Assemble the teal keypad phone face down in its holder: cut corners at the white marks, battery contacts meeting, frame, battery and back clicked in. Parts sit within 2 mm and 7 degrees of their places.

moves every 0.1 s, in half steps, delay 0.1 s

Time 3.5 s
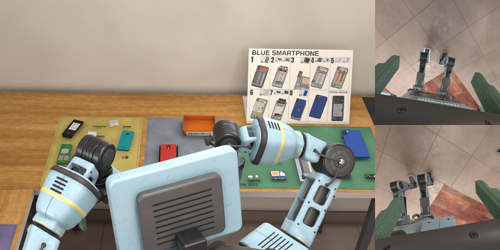C539 R530787524500600500575500567110e605752525 L450768485500600500574500567110e420750425

hold
B502499498
B508497495
B517495489
B526492483
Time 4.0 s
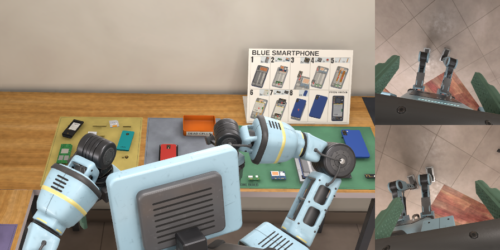C539 R530787526500600500575500566110e605752526 L450767488499600500575500566110e420750427

B535489478
B541486474
B547484470
B553482466
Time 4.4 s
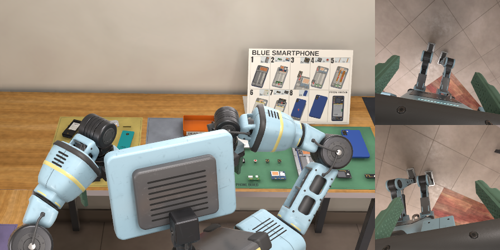C539 R531787541500600500580500560110e606752535 L449767509500600500579500561110e415750448

B558480462
B561479460
B564478458
B566477457
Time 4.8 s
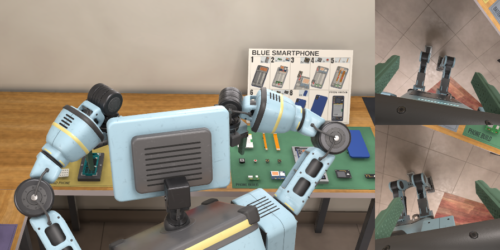C539 R535787566500600500586500551110e609752550 L450767543500600500586500551110e409750485

B565477457
B565477457
B564477458
B561479460
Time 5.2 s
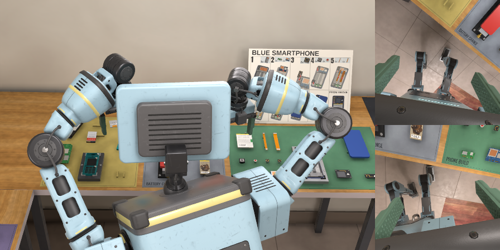C539 R544787593500600500592500539110e615752567 L456768581500600500592500540110e408750528

B557480462
B552482466
B546484470
B540487474
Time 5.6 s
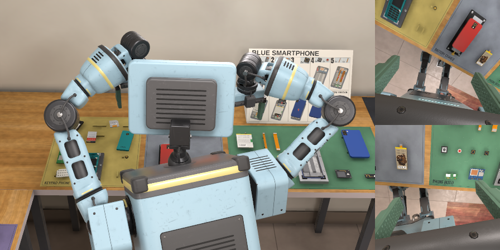C539 R554787615500600500596500529110e622752582 L465768613500600500596500529110e412750567

B533490479
B525492484
B516495489
B508498495
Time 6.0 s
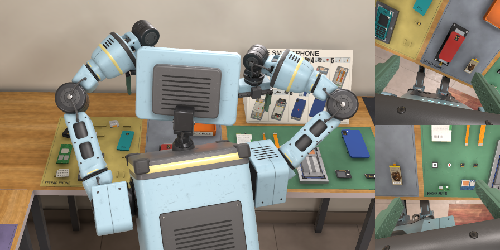C539 R560787626500600500597500523110e627752590 L472768630500600500597500524110e417750589

hold
hold
hold
hold
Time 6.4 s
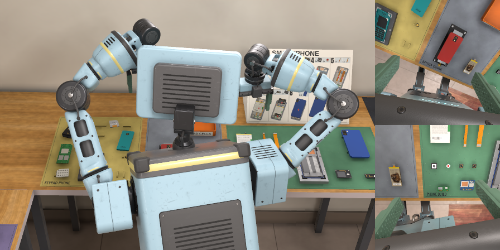C539 R560787626500600500597500523110e627752591 L472767630500600500597500523110e417750592

hold
hold
hold
L489514513500490500500
L477532529500478500500
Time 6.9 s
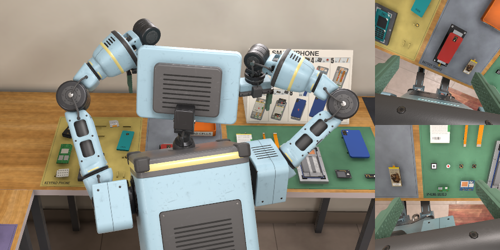C539 R561787626500600500597500523110e627752591 L472768630500600500597500523110e417750592

L467548543500468500500
L459556552500460500461
L453562558500454500500
L451568562500450500500
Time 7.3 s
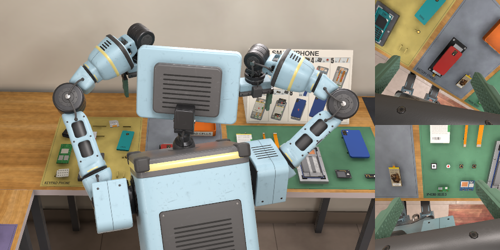C539 R561787626500600500597500523110e627752591 L465777639500600500590500544102e412754594

L450570564500450500500e480528510
L450568564500450500500e483528510
L450568564500450500500e488528514
L451570562502452499500
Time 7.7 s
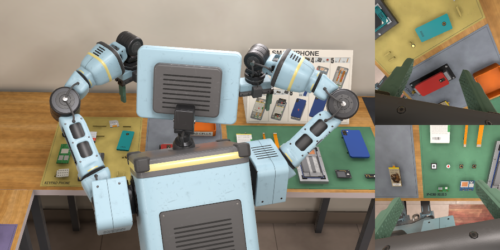C539 R561787626500600500597500522110e627752591 L456790651500600500570500571071e408761597

L451572562503450500500
L451574562501450502500
L455576560500450500500
L458580555500450500500
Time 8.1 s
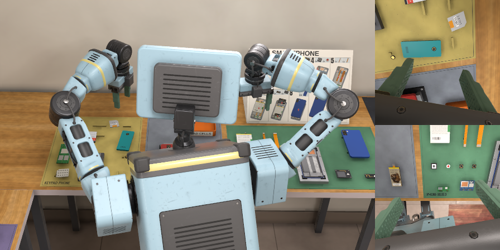C539 R561787626500600500597500523110e627752591 L444807666500600500534500594071e407769601

L459586549501450502500e502538520
L466586542501452502500e503536518
L476578532502458499500e499534513
L485570521502466499500
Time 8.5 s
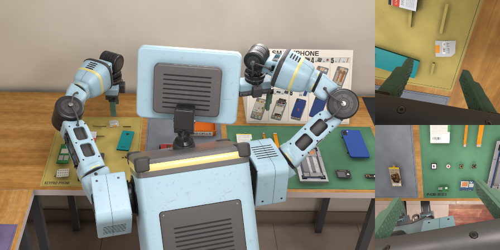C539 R561787626500600500597500523110e627752591 L435825677500600500497500600071e407777606

L493556510500476500500
L496540505500484500500
L498520501
hold
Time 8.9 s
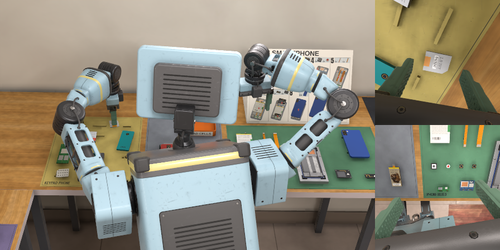C539 R561787626500600500597500523110e627752591 L433838680500600500478500597071e407783607

hold
hold
hold
L503502500500500500480
L503504500
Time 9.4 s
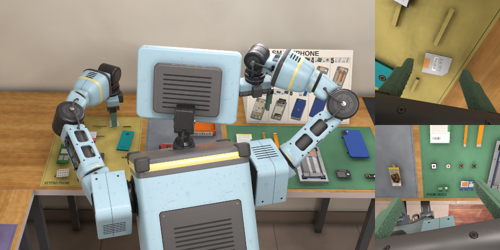C539 R561787626500600500597500522110e627752591 L433839680500600500477500597071e406784607

L502510499
L502514499
L500516500
L500516500
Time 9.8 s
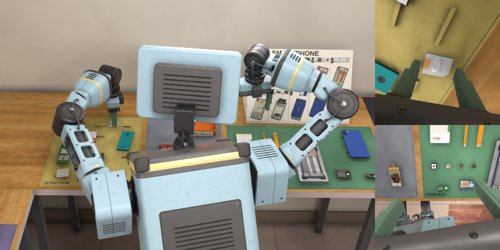C539 R561787626500600500597500523110e627752591 L433841679500600500477500597051e406785607

L500516500
L500512500
L500506500
hold
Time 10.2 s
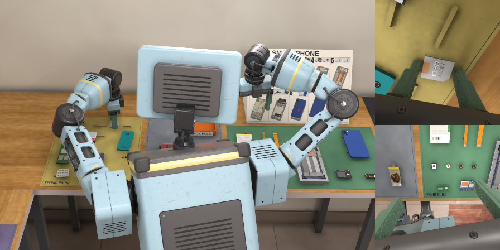C539 R561787626500600500597500523110e627752591 L433844680500600500477500597051e406786608

L500500500501502502490
hold
L500500500500500500500
hold
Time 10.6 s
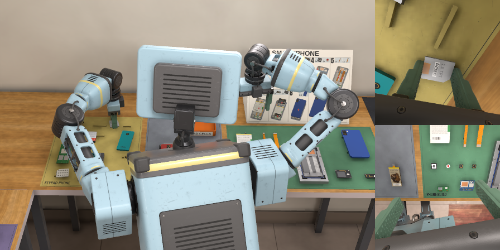C539 R561787626500600500597500522110e627752591 L433844680500600500478500598043e406786608

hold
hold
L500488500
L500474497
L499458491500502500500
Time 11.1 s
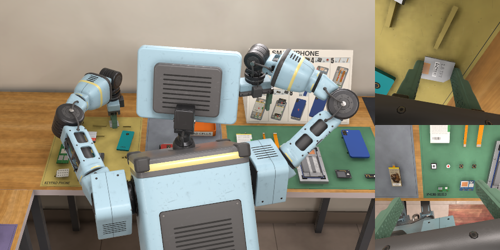C539 R561787626500600500597500523110e627752591 L433843680500600500478500597043e406786608

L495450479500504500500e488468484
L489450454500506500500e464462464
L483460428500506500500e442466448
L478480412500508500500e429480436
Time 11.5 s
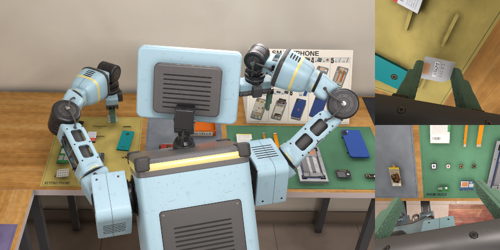C539 R561787626500600500597500523110e627752591 L432833674500600500480500598043e402780603

L477492403499510498500e429488433
L477498400497510500500e432496430
L477500400497510500500e436508433
L477500403500512500500e436526433
